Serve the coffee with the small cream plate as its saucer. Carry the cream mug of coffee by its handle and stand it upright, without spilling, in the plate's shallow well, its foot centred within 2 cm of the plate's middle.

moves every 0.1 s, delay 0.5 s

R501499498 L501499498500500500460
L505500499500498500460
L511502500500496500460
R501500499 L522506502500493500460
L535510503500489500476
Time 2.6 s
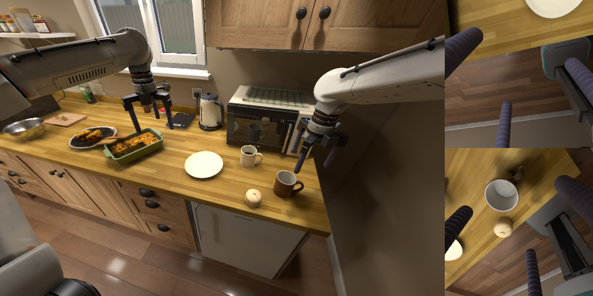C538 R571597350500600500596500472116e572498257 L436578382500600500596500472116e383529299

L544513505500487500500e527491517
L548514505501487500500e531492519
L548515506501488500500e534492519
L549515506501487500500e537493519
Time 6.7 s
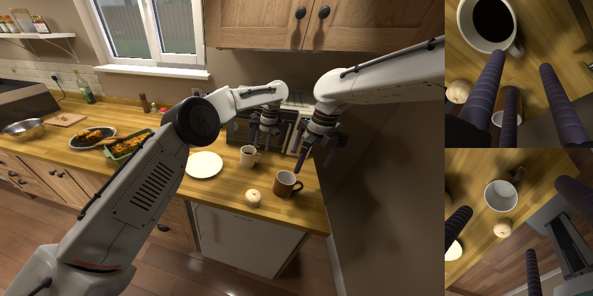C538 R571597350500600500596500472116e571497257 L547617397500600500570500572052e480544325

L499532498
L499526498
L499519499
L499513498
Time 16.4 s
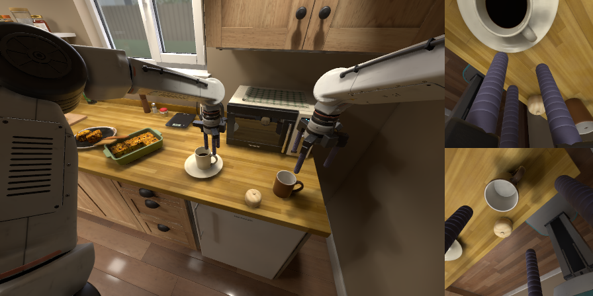C538 R571597350500600500596500472116e572498257 L489611385500600500573500569044e427516314

hold
hold
hold
hold
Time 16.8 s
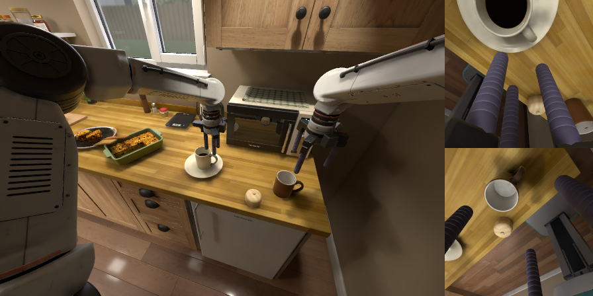C538 R571597350500600500596500472116e572498257 L489611385500600500573500569044e427516314

done
